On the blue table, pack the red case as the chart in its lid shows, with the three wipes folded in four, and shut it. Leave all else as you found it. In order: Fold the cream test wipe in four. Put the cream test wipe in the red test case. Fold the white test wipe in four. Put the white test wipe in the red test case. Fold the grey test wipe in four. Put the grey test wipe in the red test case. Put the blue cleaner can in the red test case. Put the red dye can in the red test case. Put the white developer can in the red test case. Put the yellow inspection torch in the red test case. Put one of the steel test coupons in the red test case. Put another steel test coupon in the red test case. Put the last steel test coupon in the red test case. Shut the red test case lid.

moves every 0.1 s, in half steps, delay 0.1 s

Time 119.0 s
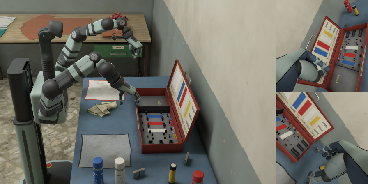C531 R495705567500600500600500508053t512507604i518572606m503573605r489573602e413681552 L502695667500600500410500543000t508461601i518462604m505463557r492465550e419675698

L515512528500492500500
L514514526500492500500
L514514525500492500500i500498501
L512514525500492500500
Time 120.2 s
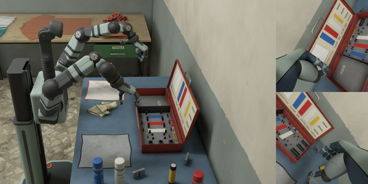C531 R495705567500600500600500508053t512507604i518572606m503573605r489573602e413681552 L511706681500600500403500526000t508461601i518462604m505463557r492465550e422678705

L503524512499496498500
L502526510499496498500
L502528508500496500500
L502528508500496500500
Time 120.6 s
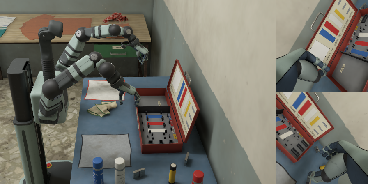C531 R495704567500600500600500508053t512507604i518572606m503573605r489573602e413681552 L512712682500600500403500523000t508461601i518462604m505463557r492465550e423678709

L501528506500496500500
L500526504
L500526504500498500500
L497524503500496500500
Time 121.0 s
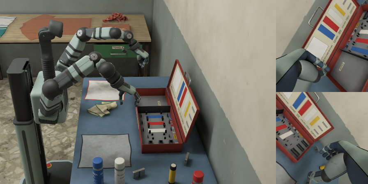C531 R495704567500600500600500508053t512507604i518572606m503573605r489573602e413681552 L513718684500600500402500520000t508461601i518462604m505463557r492465550e423679712

L497522503
L499520503
L498512501
hold
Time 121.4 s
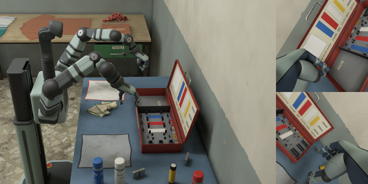C531 R495704567500600500600500508053t512507604i518572606m503573605r489573602e413681552 L513723684500600500402500519000t508461601i518462604m505463557r492465550e424680714

hold
hold
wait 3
B497498500
B488492500
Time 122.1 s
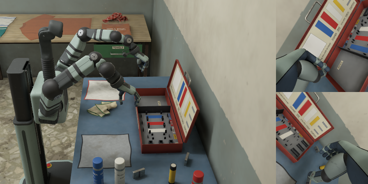C531 R495704567500600500600500508053t512507604i518572606m503573605r489573602e413681552 L513724684500600500402500519000t508461601i518462604m505463557r492465550e424681715

B475485500
B464478500
B456473499
B452471499
